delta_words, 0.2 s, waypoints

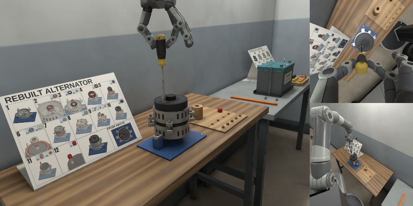R 16 55 805, 0 100 0, 98 0 -21, 25, tips 0 -25 175, 30 95 176, 0 23 177, -30 95 177. Base. Camera 433, -2 31 95, 100 7 0

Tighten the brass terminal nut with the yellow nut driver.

R away 1 cw 13 close 15t500531486i500501500m500452472r500500500 B500500500
